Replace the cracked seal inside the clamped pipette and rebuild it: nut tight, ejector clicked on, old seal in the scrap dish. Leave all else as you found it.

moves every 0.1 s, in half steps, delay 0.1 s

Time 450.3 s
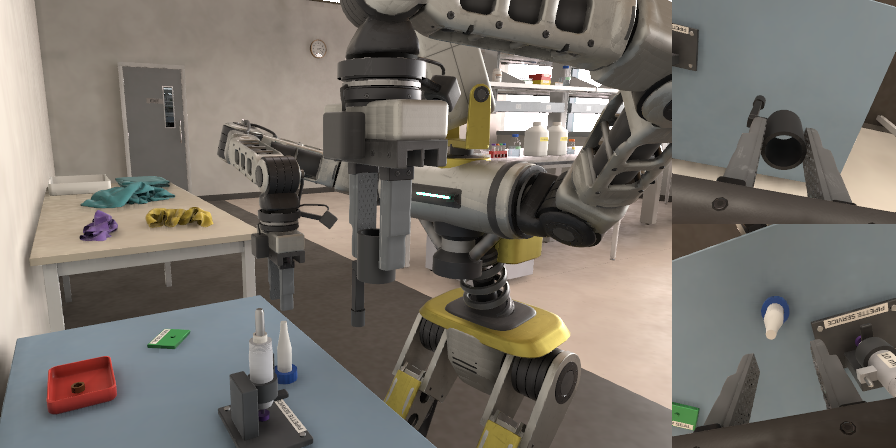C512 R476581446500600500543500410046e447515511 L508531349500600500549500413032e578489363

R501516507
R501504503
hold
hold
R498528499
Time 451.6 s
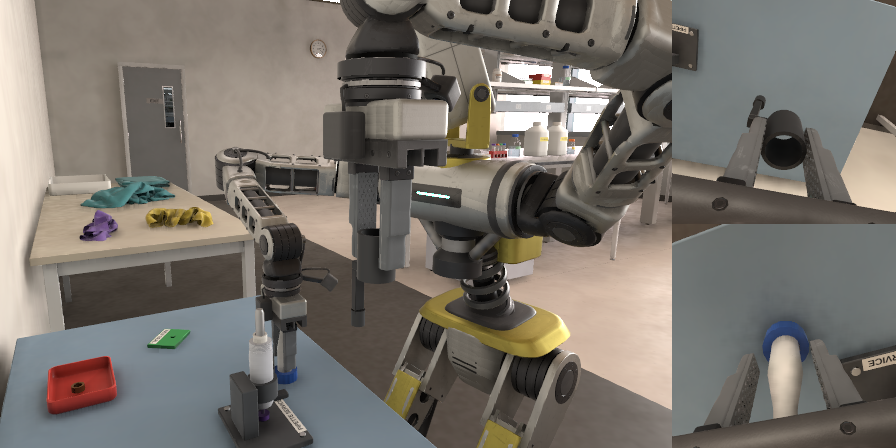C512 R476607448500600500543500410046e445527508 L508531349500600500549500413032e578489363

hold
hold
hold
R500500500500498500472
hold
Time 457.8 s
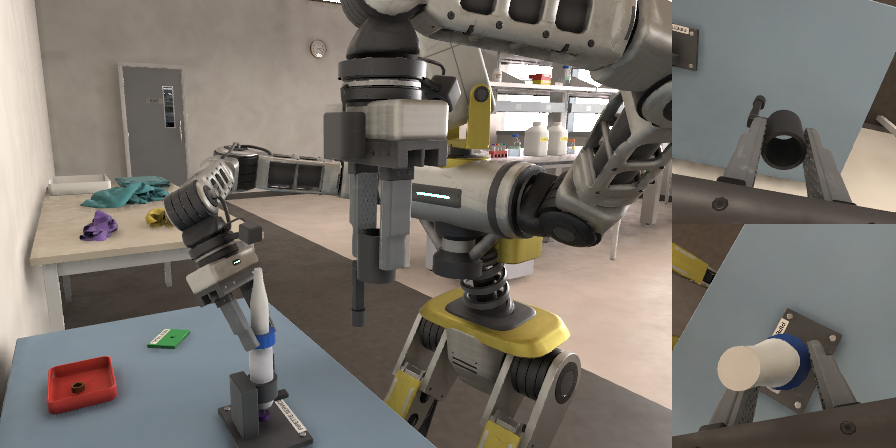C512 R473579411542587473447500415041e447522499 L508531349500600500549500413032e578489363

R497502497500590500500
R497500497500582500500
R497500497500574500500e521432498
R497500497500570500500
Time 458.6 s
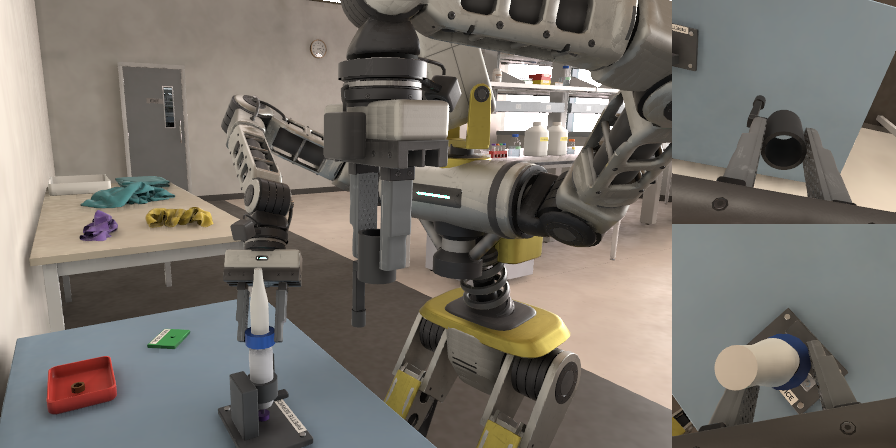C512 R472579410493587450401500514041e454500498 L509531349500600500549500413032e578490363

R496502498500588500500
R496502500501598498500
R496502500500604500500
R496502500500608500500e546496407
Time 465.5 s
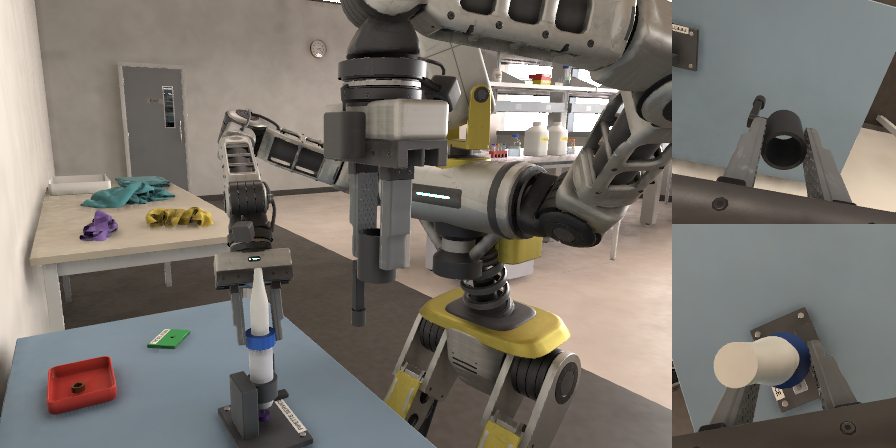C512 R472579411509587451402500481042e453501501 L508531349500600500549500413032e578489363

R497502497500566500500e519472467
R497502497500570500500e500512471
R497502497500574500500e495526463
R497502497500582500500
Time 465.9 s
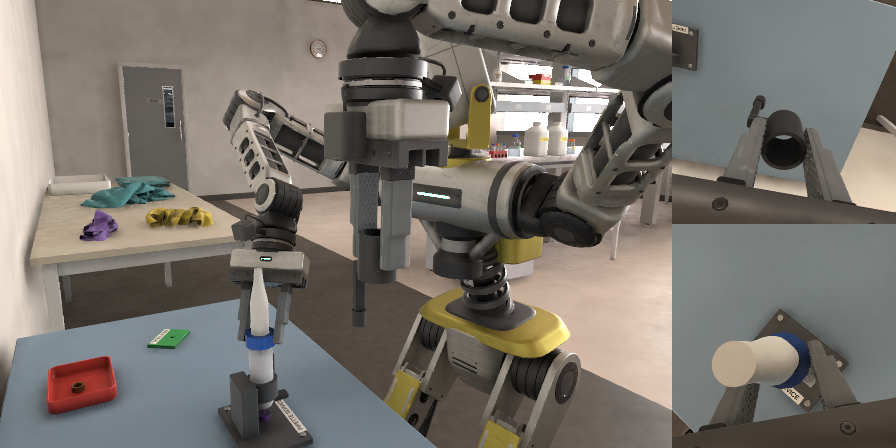C512 R472579411485587452405500530042e455500495 L508531349500600500549500413032e578489363

R495502498500598500500
R495502498500612500500
R494502499500620500500e549500399
R496502500500622500500
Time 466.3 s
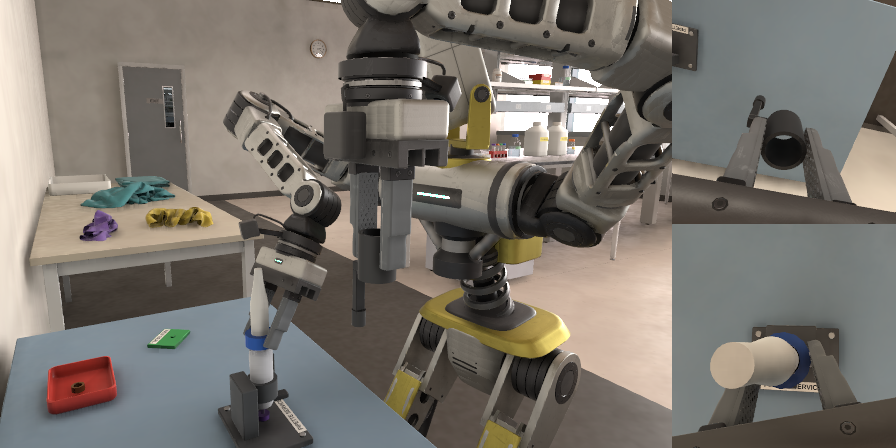C512 R471579411457587475449500586042e462499477 L509531349500600500549500413032e578489363

R496502500500622500500
R497502503500620500500
R497502503500620500500
R499502502500612500500
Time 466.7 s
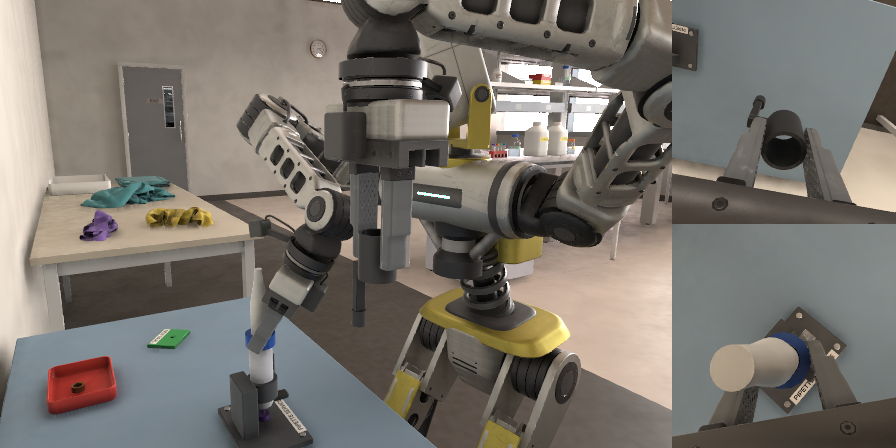C512 R471579411453587517535500594042e471505461 L509531349500600500549500413032e578489363

R499502502500590500500
R499502502500562500500
R499502502500530500500
hold
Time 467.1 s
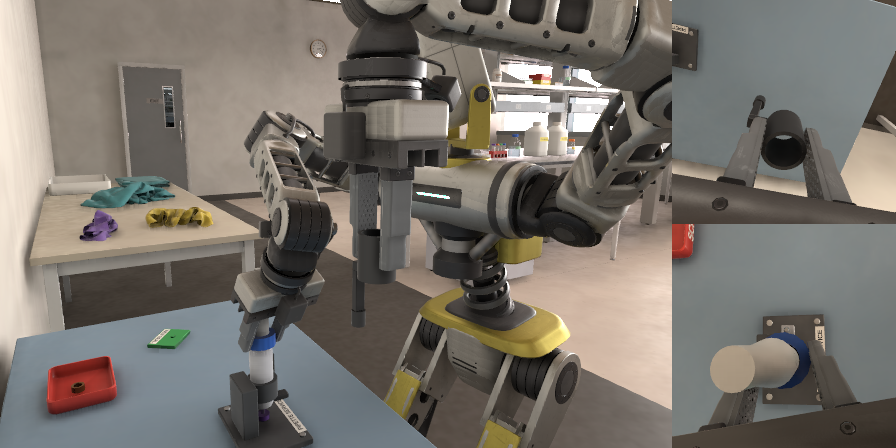C512 R472579412470587540580500559042e473510457 L508531349500600500549500413032e578489363

hold
R498502499500488500514
R498500499500470500500
R498500499500444500500
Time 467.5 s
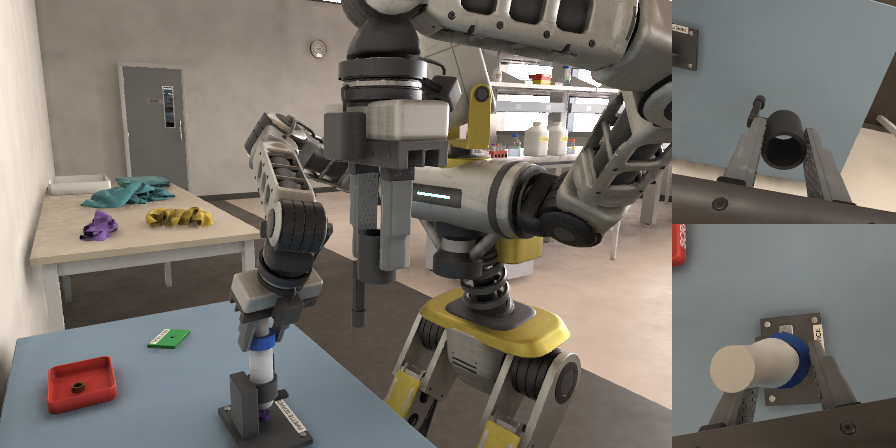C512 R471579412468587539577500563056e473509458 L508531349500600500549500413032e578489363

R499498497500420500500
R499498497500402500500e482460540
R499500497501390498500
R501500498500386500500
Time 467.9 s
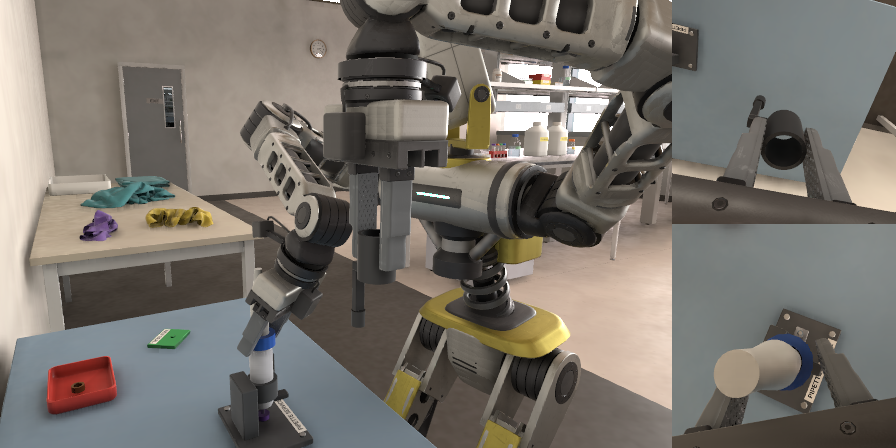C512 R471579411452587512526500597056e469502466 L508531349500600500549500413032e578489363

R502500496500386500500
R502500496500384500500
R503502499502384501500e452500593
R503502499502390501500
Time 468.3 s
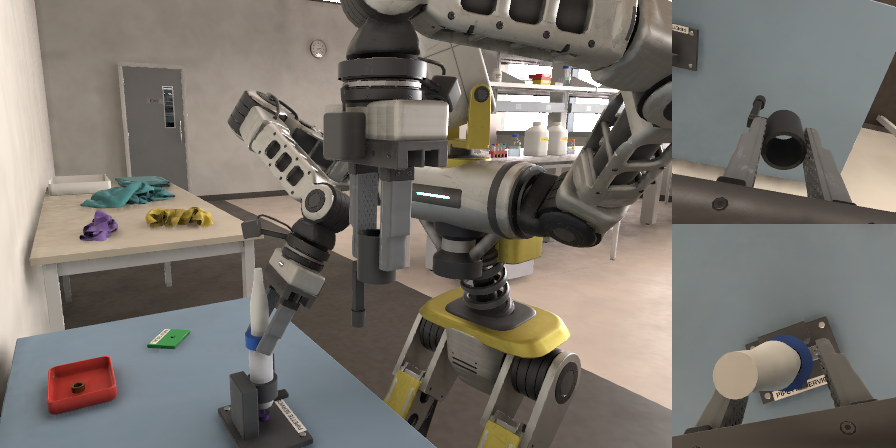C512 R471579410459587471444500583056e458500483 L508531349500600500549500413032e578489363

R503500497500394500500e466508586
R503500499501406498500e478506569
R503498499500420500500
R503500497500428500500
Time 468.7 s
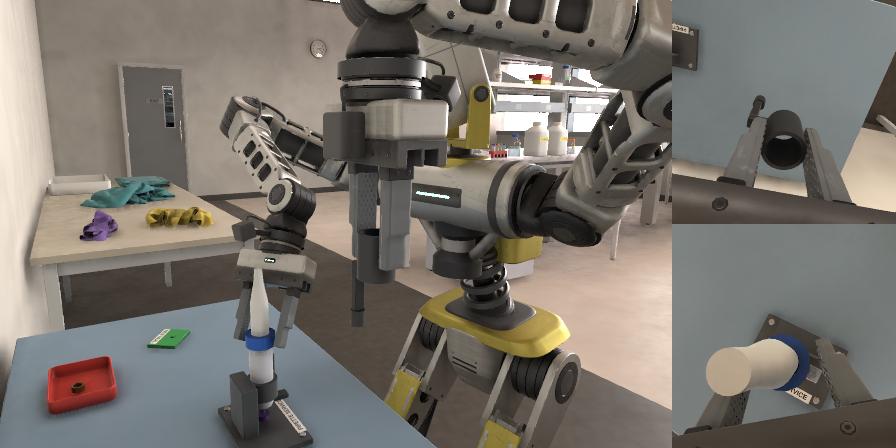C512 R472579410488587452403500524056e453502498 L508531349500600500549500413032e578489363

R503500499500430500500e485528528
R503500499500430500500
R502500501500432500500
R502500501500432500500
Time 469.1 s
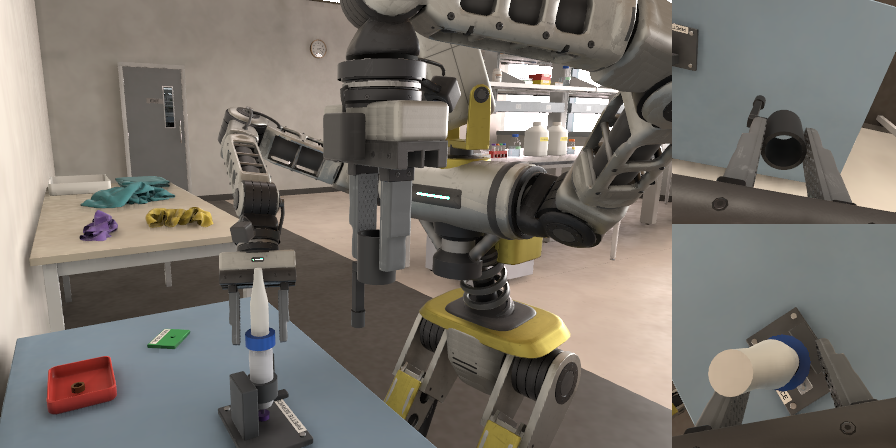C512 R472579410514587452404500473056e449510503 L508531349500600500549500413032e578489363

R502500501499424502500
R504502502499414502500
R504502502500404500500
R504500502500394500500e509532425
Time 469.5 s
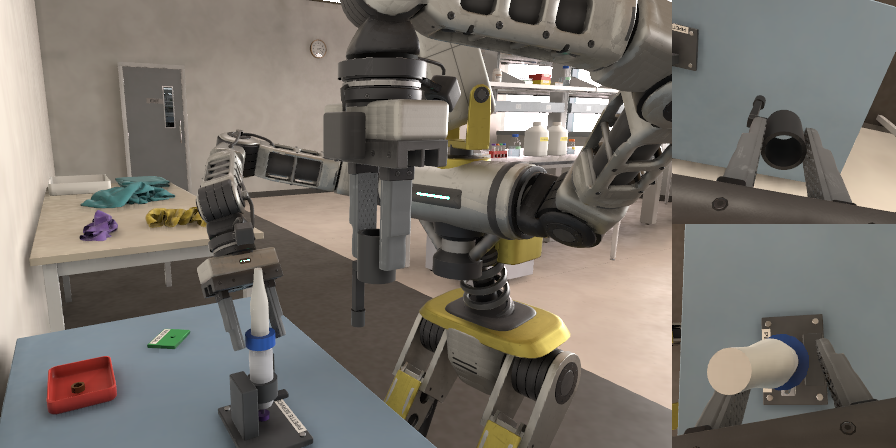C512 R472579411537587468434500425056e447522498 L508531349500600500549500413032e578489363

R503500503498386499500
R501500503498382499500
R500502504500382500500
R498500504499384502500
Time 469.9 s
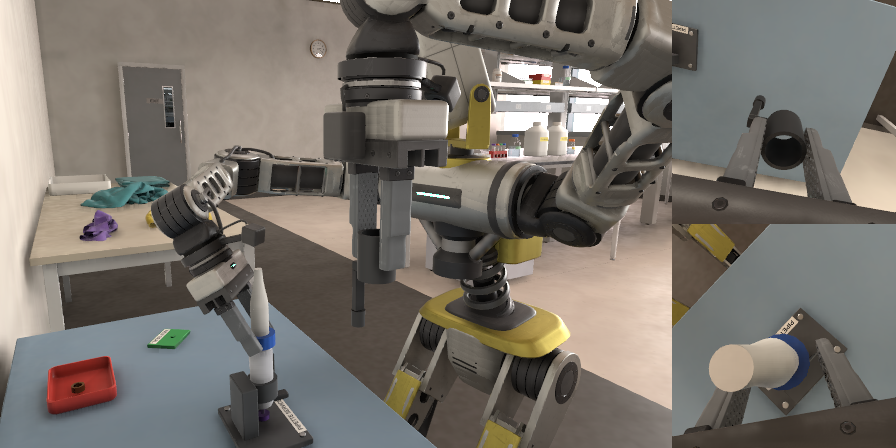C512 R473579411550586506512500401056e454527477 L508531349500600500549500413032e578489363

R498500505499394502500
R497500503499414502500
R497500503501442503500
R497500501502474501500
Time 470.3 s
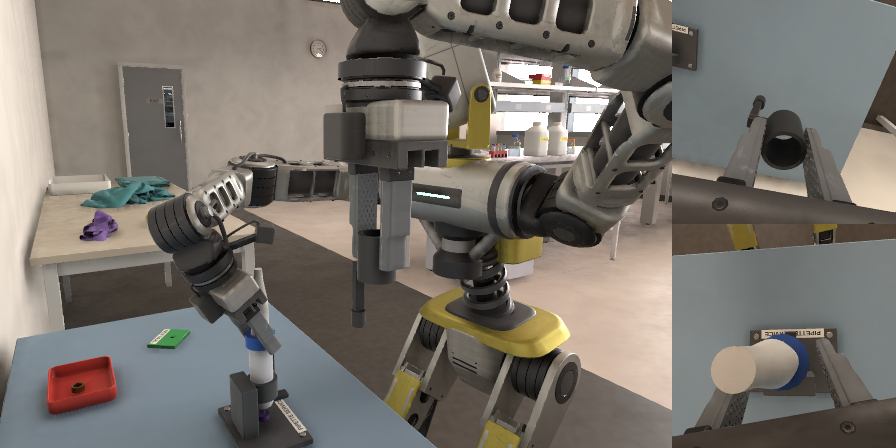C512 R473579412535587536573499432056e463527462 L508531349500600500549500413032e578489363

R498500499500494500500
hold
R500500500
hold
hold
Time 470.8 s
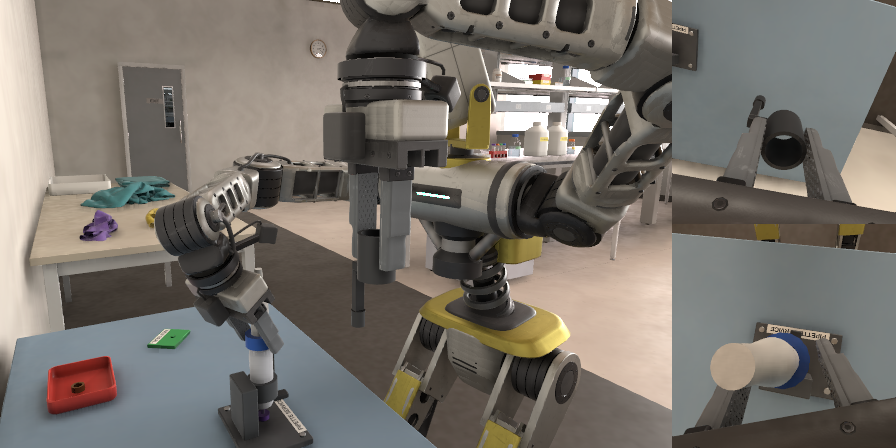C512 R473579412532586539577500437056e464527462 L508531349500600500549500413032e578489363

R500500500500500500473
hold
hold
R500500500
R500500500500516500500e493494512
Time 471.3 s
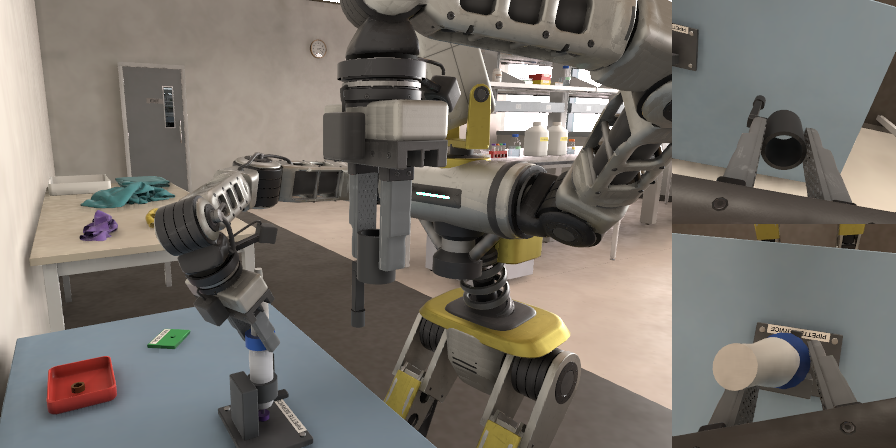C512 R472579412532586539577500437042e464527462 L508531349500600500549500413032e578489363

R501502498500552500500
R503502499500584500500
R502502496499606502500
R502502496500616500500e445490605
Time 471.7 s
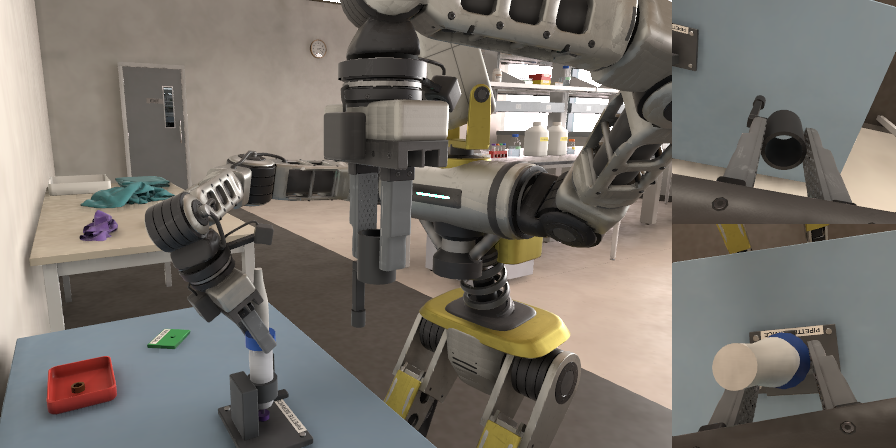C512 R473579411545587521543500410042e455527474 L508531349500600500549500413032e578489363

R500502496500618500500
R500502496500618500500
R500502496500616500500
R498502495500608500500e494448572
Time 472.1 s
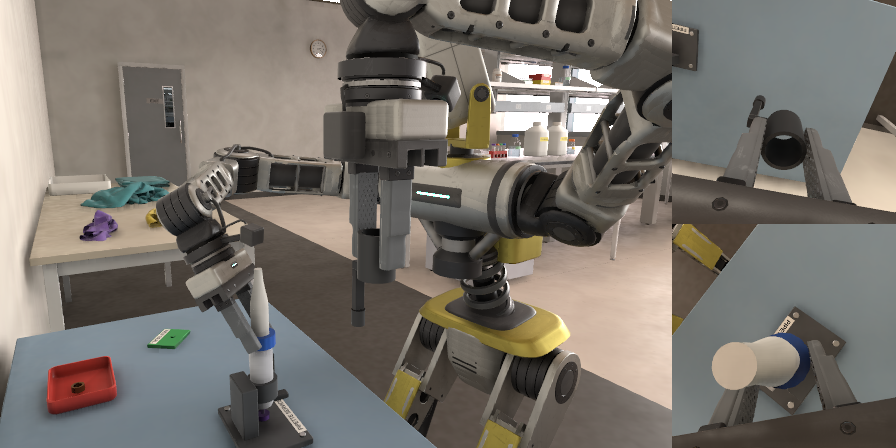C512 R473579411545587479458500409042e447523496 L508531349500600500549500413032e578489363

R498502495500596500500
R497502497500586500500
R497502497500578500500
R497502497500570500500e525430487
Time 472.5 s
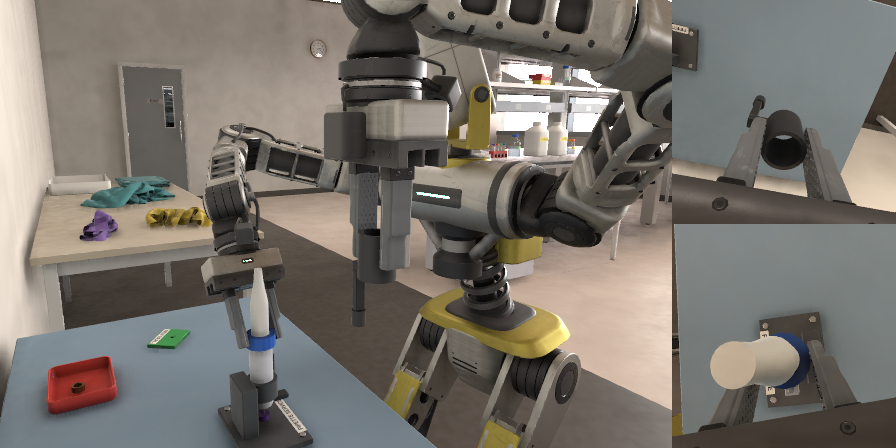C512 R472579411522587455410500457042e449509503 L508531349500600500549500413032e578489363

R497502497500566500500
R497502497500566500500
R497502497500556500500e521468472
R497502497500538500500e503500484
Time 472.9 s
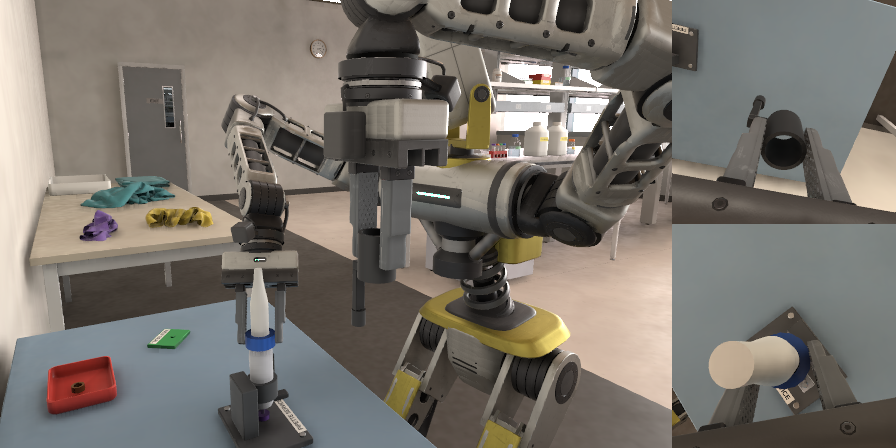C512 R472579411498587450400500504042e455497498 L508531349500600500549500413032e578489363

R497502497500528500500e496512489
R497502497500526500500e494516489
R497502497500526500500
R497502497500526500500e495516487
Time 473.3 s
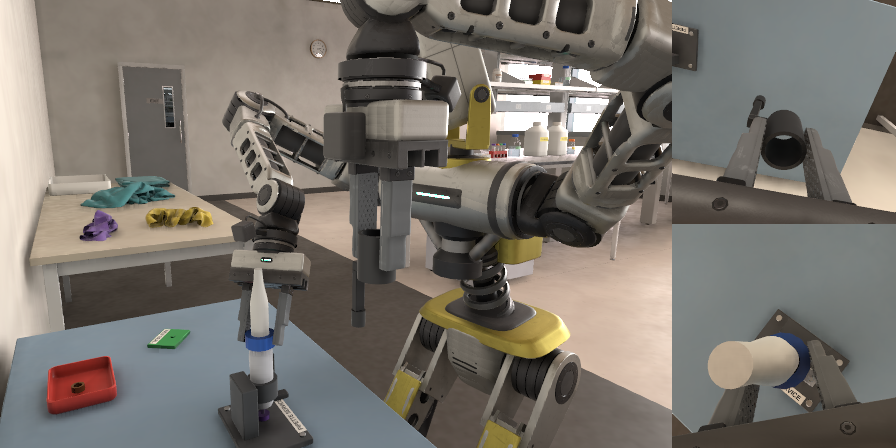C512 R472579411488587451403500525042e455499496 L508531349500600500549500413032e578489363

R497502497500526500500e492522488
R497502497500526500500
R497502497500524500500
R497502497500526500500
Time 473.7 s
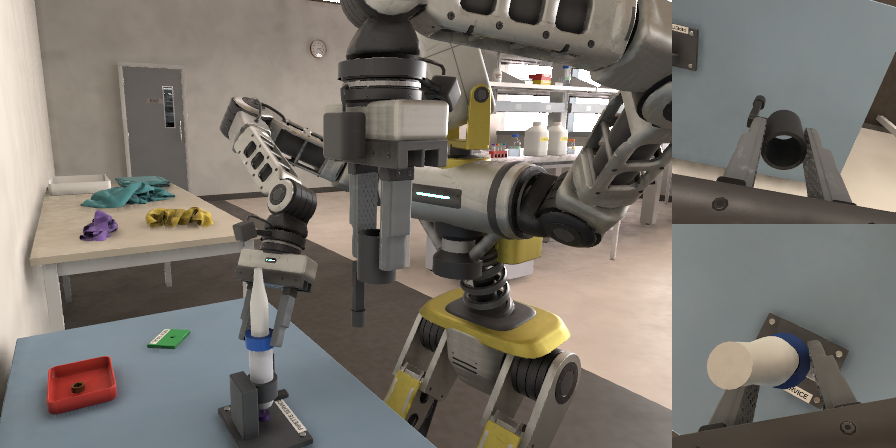C512 R472579411479587455409500542042e454501493 L508531349500600500549500413032e578489363

R496502498500532500500
R496502498500536500500
R496502498500538500500
R496502498500540500500
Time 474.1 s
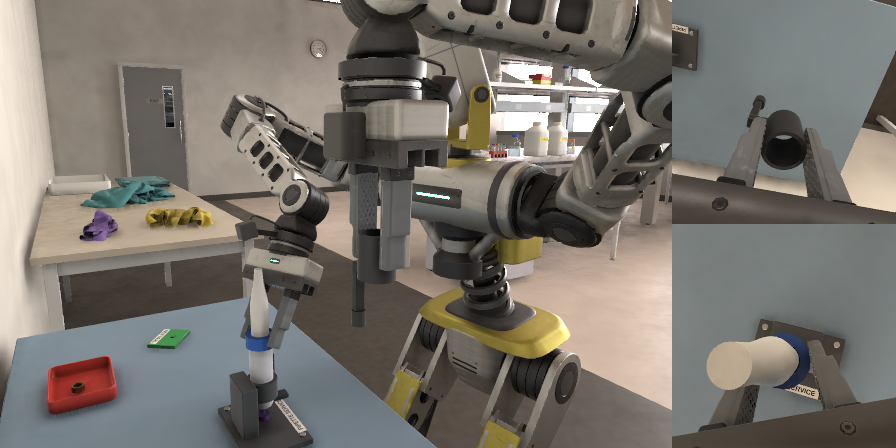C512 R472579411469587460421500561042e456500488 L508531349500600500549500413032e578489363

R496502498500542500500
R496502498500544500500
R496502500500566500500e530498443
R496502500500598500500
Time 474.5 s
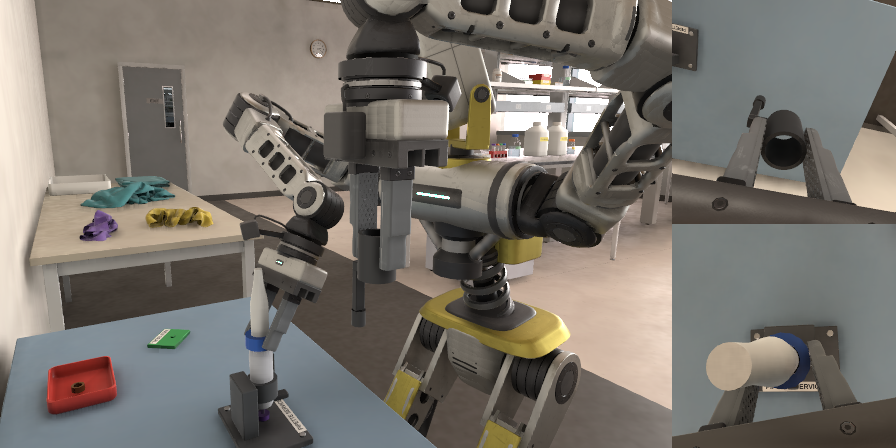C512 R471580411459587472444500583042e461500479 L508531349500600500549500413032e578489363

R495502502500616500500
R497502503500620500500e543524423
R497502503500622500500
R498502504500620500500
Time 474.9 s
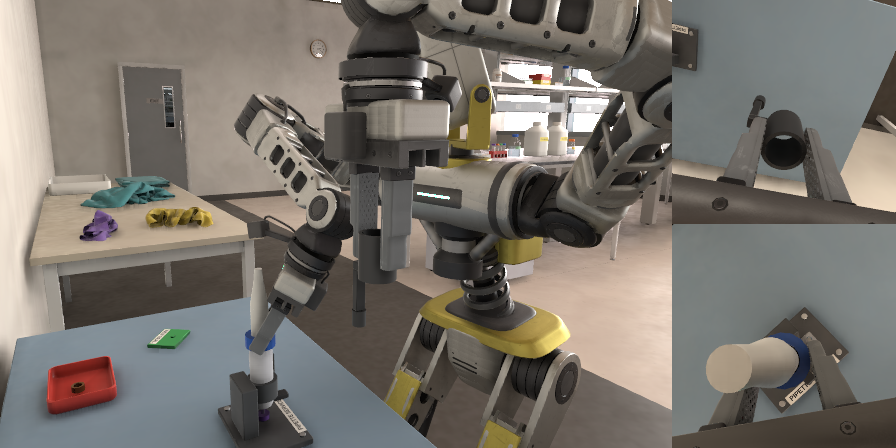C512 R471580411451587512524500597042e470504463 L509531349500600500549500413032e578489363

R499502502500602500500
R499502502500576500500
R499502502500544500500
R497502501500518500500
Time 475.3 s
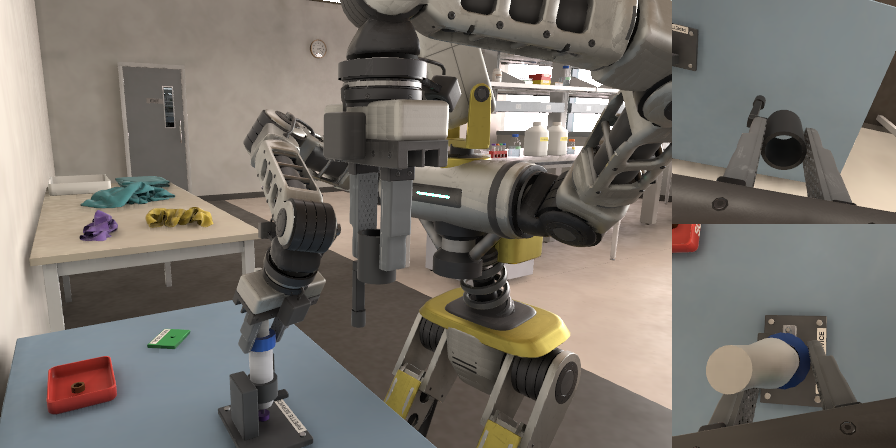C512 R472580412469587539579500562042e473510457 L508531349500600500549500413032e578489363

hold
hold
R498502499500488500514
R498502499500470500500
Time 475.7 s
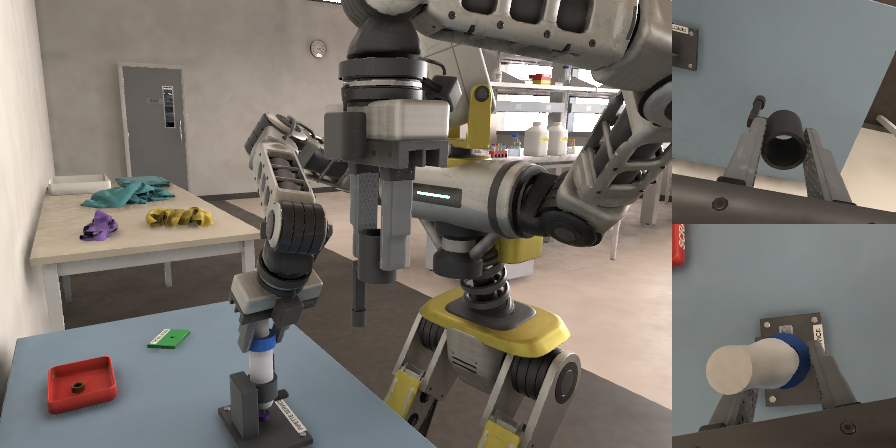C512 R472580412470587540581500559042e473510457 L509531349500600500549500413032e578489363

R498500499501444498500
R500498500501420498500
R498498499500402500500
R499500497500390500500
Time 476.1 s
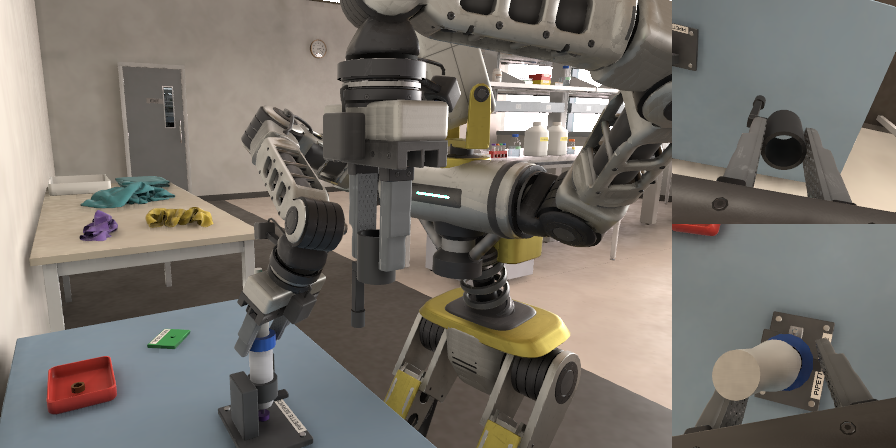C512 R471580412455587522545500589056e470504463 L508531349500600500549500413032e578489363

R500500496500386500500
R502500496500386500500e461476574
R503500497501386498500
R503500497501384498500
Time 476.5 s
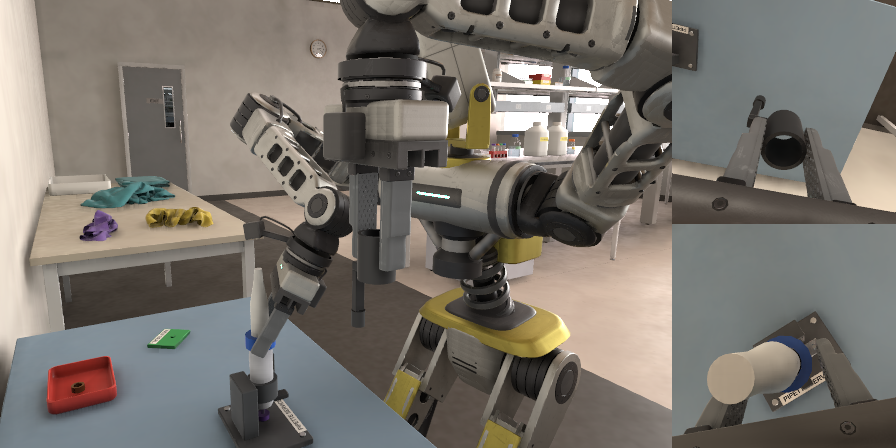C512 R471580411453587481463500593056e461500478 L508531349500600500549500413032e578489363

R503502499500388500500e456510594
R503502499500394500500e469506585
R503498497500406500500e479506567
R503498497500420500500
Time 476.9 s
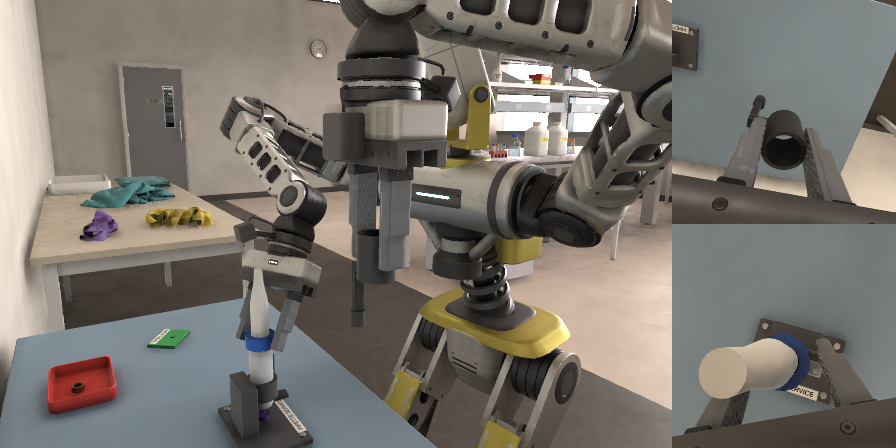C512 R472580410481587454407500538056e453501496 L508531349500600500549500413032e578489363

R503500499500428500500
R502502501500430500500e485526528
R502500501499430502500
R503500499499432502500
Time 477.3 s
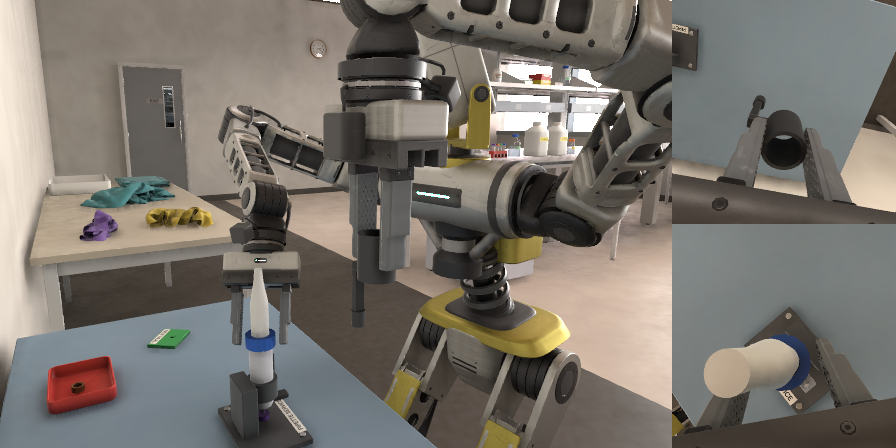C512 R472580410505587451400501492056e451505502 L508531349500600500549500413032e578489363

R502500501500432500500
R502502501500424500500
R504502502500414500500
R504500502500404500500
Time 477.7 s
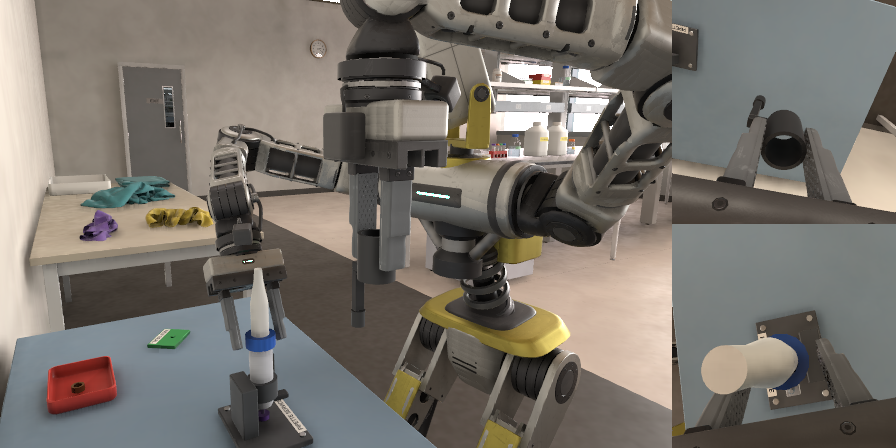C512 R472580410532587461422500437056e447519501 L508531349500600500549500413032e578489363

R504500502500394500500
R503500503499386502500e521524404
R500500504497382501500
R500500504498382499500
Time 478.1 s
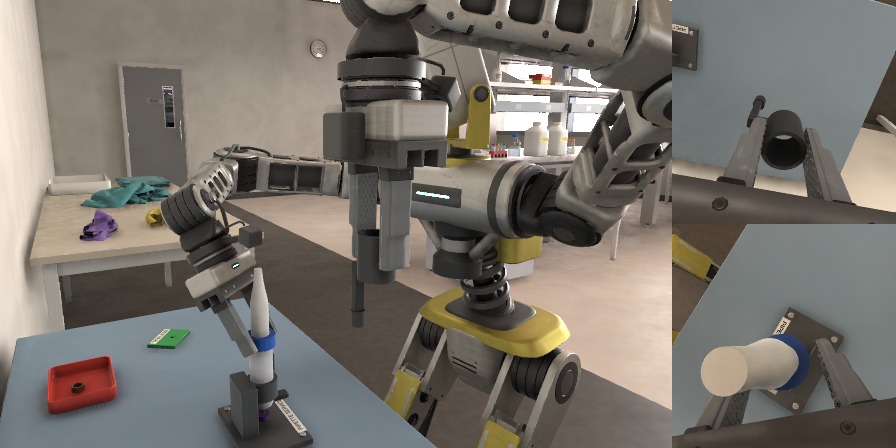C512 R473580411549587495490500401056e451526483 L508531349500600500549500413032e578489363

R500502504500384500500
R498502504501394503500
R497500503501416503500
R497500503500444500500
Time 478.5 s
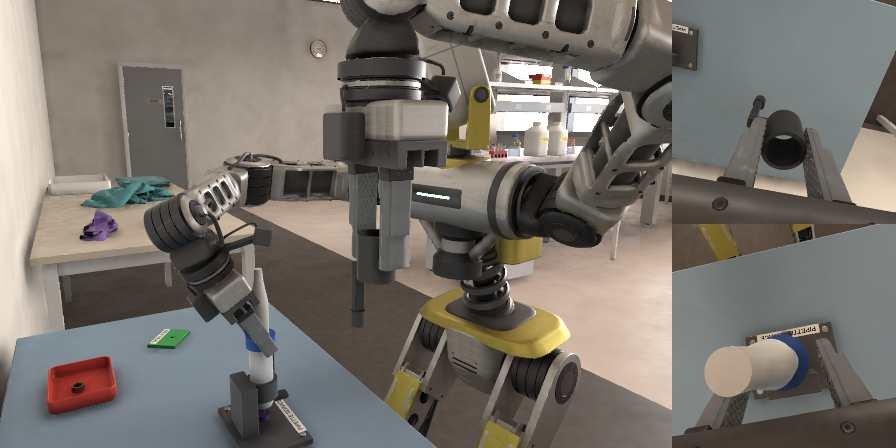C512 R473580411538587532565500424056e462528464 L508531349500600500549500413032e578489363

R497500501500472500500
hold
hold
R497500501500502500473
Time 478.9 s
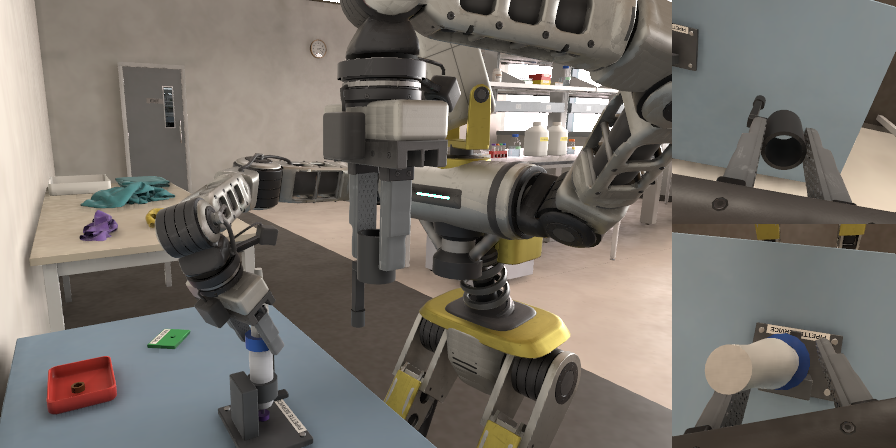C512 R473580412532586539578500437056e464527462 L508531349500600500549500413032e578489363

hold
R500500500
hold
R500500500500504500500e499492502
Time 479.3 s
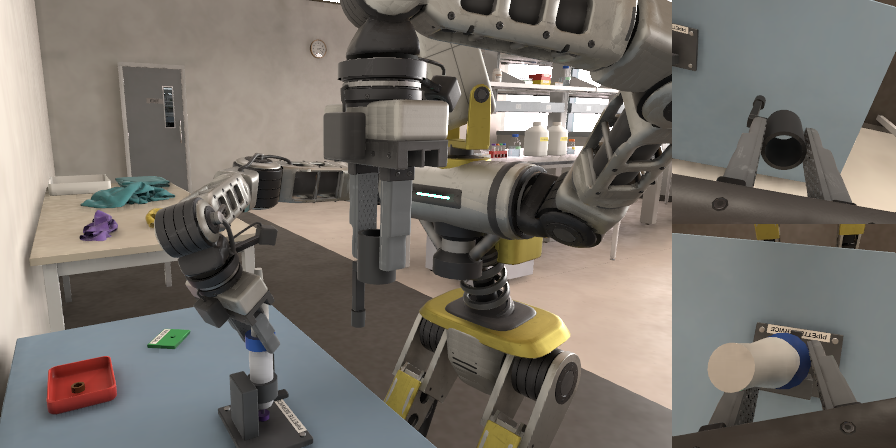C512 R472580412532586539577500437041e464527462 L508531349500600500549500413032e578489363

R500500500500532500500
R501500498499568502500
R501502498499594502500
R502502496500604500500
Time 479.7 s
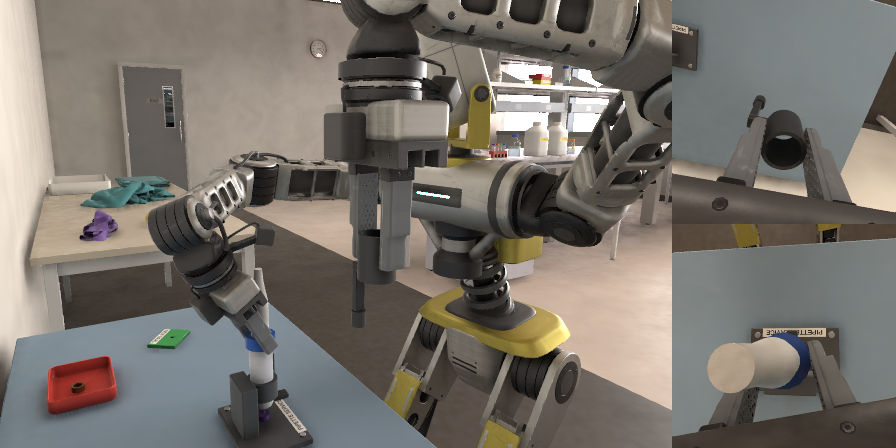C512 R473580412543587526552500415041e457527471 L508531349500600500549500413032e578489363

R500502496500608500500e453488597
R500502496500610500500
R500502496500610500500
R497502497500608500500
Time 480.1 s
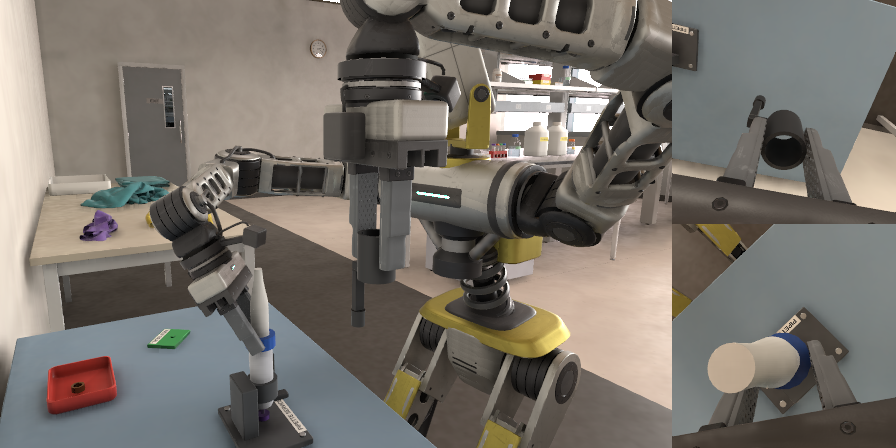C512 R473580411548587488476500403041e448524492 L508531349500600500549500413032e578489363

R497502497500602500500
R497502497500594500500e505440544
R497502497500586500500
R497500497500576500500
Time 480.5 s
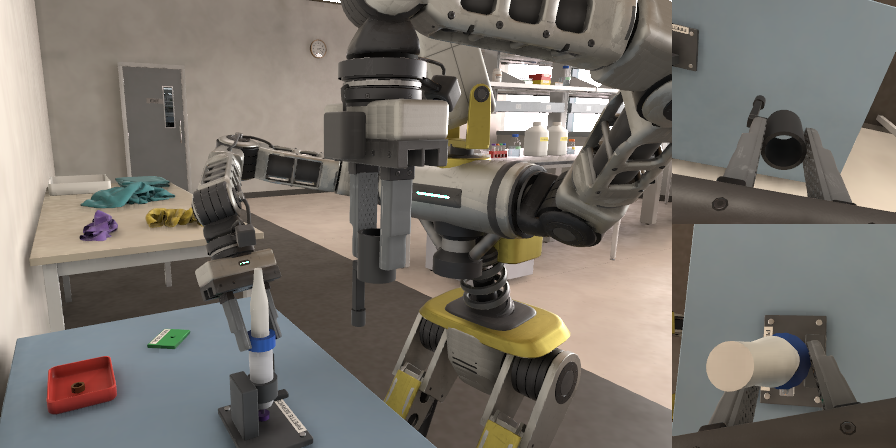C512 R472580411528587458417500444041e448513503 L508531349500600500549500413032e578489363

R497500497500570500500
R497500497500568500500
R496500498500568500500
R496502498500566500500e520468470
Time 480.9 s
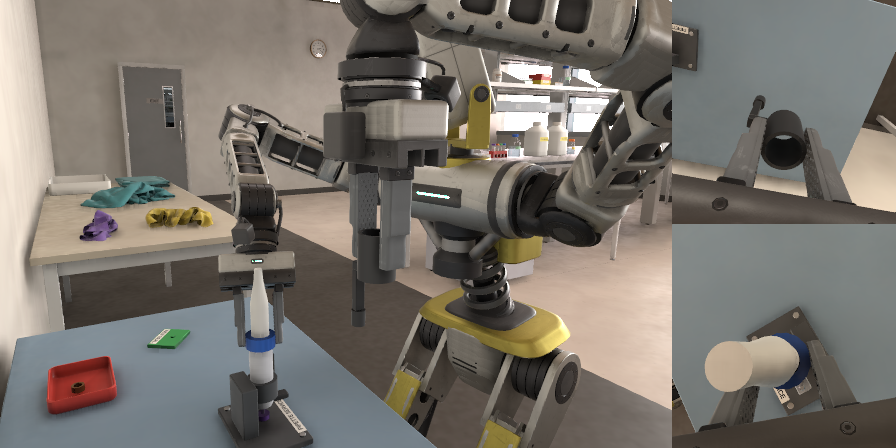C512 R472580410504587450400500493041e454499499 L508531349500600500549500413032e578489363

R496502498500568500500e501510472
R496502498500582500500e491538461
R496500500500598500500
R496500500500606500500
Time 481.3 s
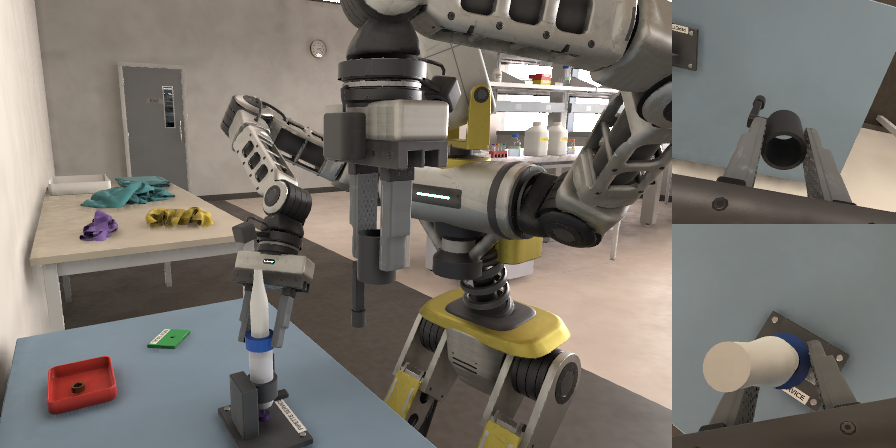C512 R472580411477587456412500547041e455502491 L508531349500600500549500413032e578489363

R496500500500608500500
R496500500500610500500
R495500502500610500500
R497500503500602500500e541514428
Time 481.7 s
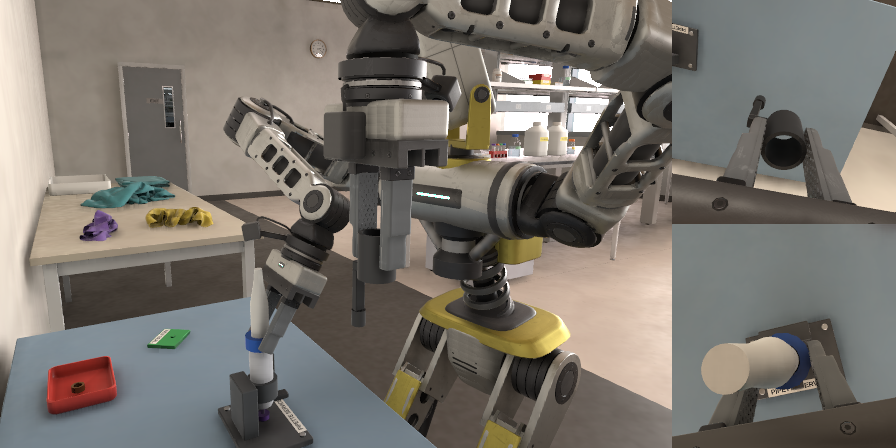C512 R471580411452587486471500596041e463503472 L508531349500600500549500413032e578489363

R497500501500594500500
R497500501500582500500e531514455
R499500502500570500500
R504500500500556500500e521508472
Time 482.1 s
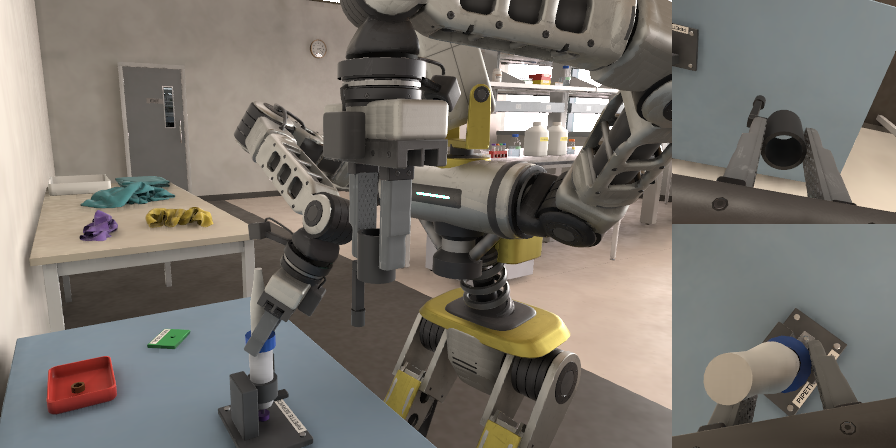C512 R470580412452586516531500595043e469506463 L508531349500600500549500413032e578489363

R505500498499540497500
R506500496499524497500
hold
hold
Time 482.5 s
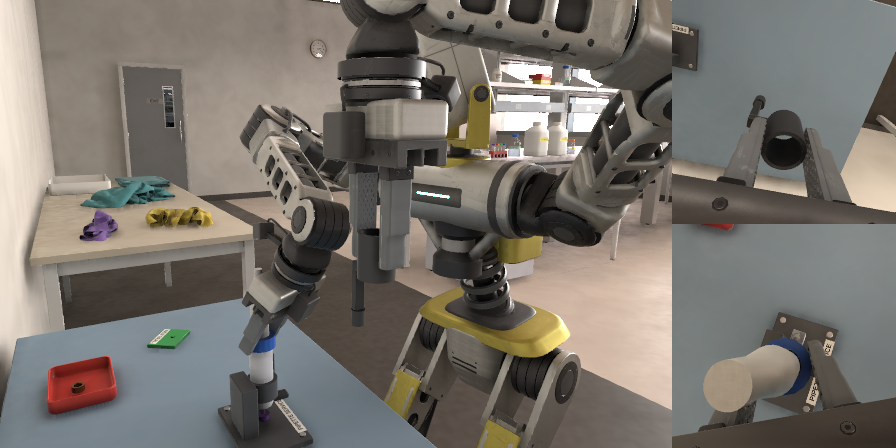C512 R471580412456586527552500585041e471507460 L508531349500600500549500413032e578489363

R504500495499516497500
R504500495499528497500
R506500496499534497500
R506500496499536497500
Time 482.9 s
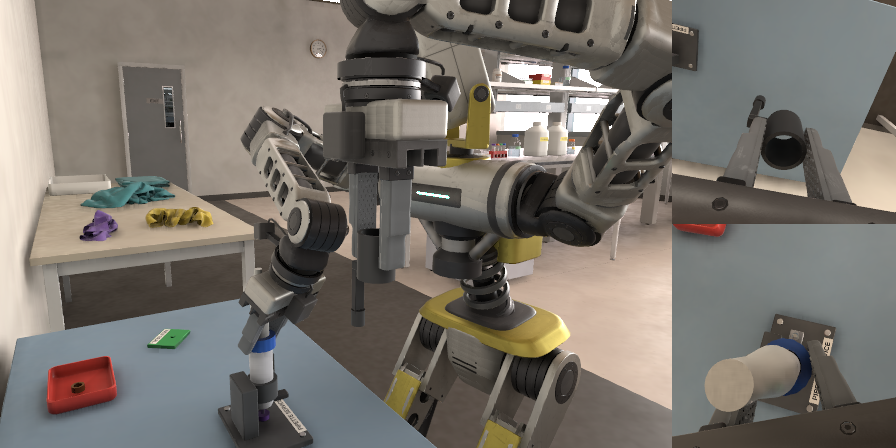C512 R470580412459586531560500580041e472508459 L508531349500600500549500413032e578489363

R504500495498528499500
hold
hold
R500500500500500500500
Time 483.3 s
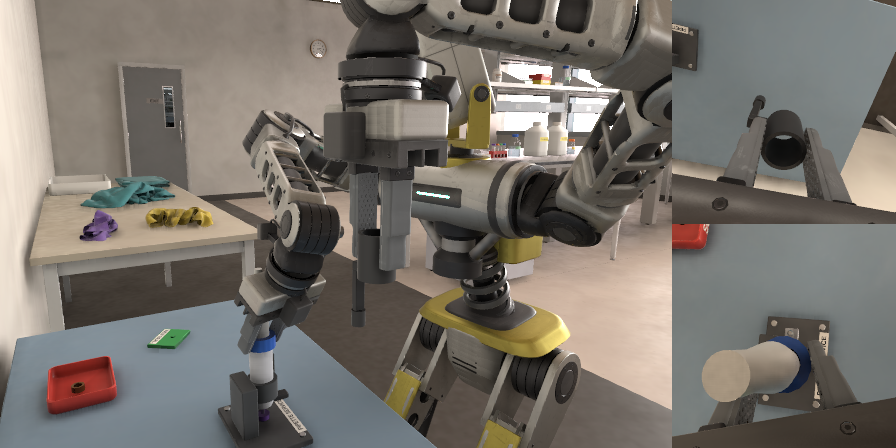C512 R471580412462586535568500573042e472509458 L508531349500600500549500413032e578489363

hold
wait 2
R500500500500500500516
hold
hold
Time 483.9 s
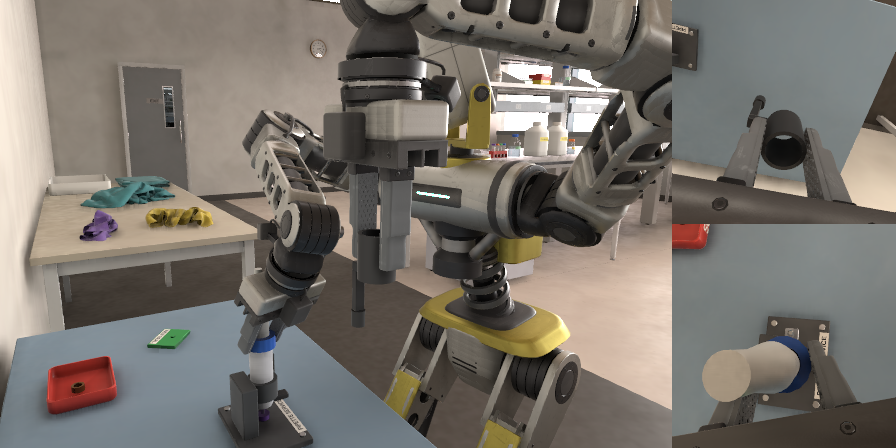C512 R471580412462586535568500573058e472509458 L508531349500600500549500413032e578489363

hold
R500498500
R501478498499508497500
R502448496
R501418498498504499500
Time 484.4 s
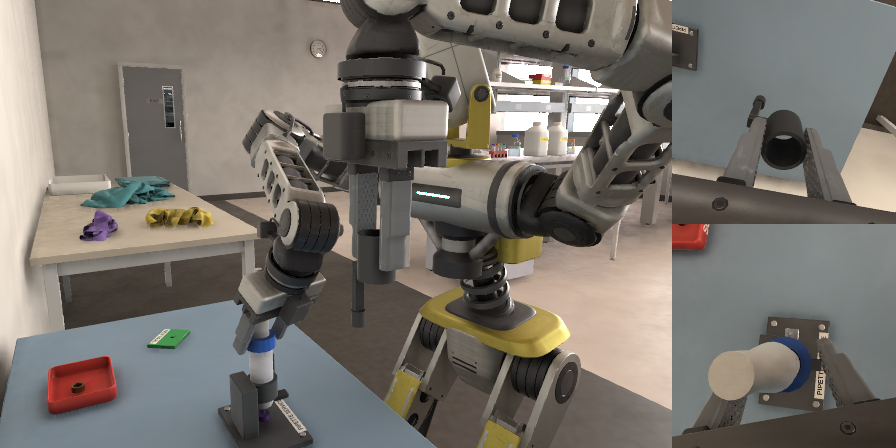C512 R471577412464586536571500571058e473507459 L508531349500600500549500413032e578489363

R500400500e521438516
R500390500e534428517
R499388502e538430519 L499500502
R484404526496500494500e506440546 L490498517
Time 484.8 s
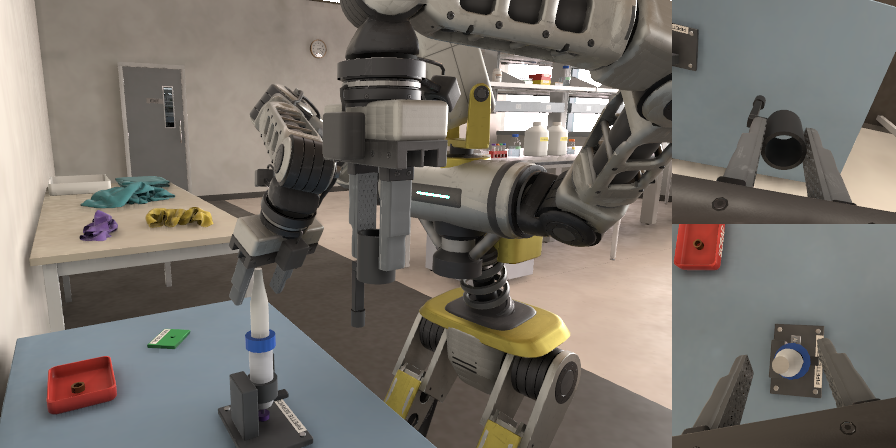C512 R471555412465587535571500570058e478493463 L508531349500600500549500413032e578489363

R462428557490500489500 L477498542
R440454585483500484500 L459496572
R431474596482500481500 L449494591
R429484600480500480500 L444494602e447478536
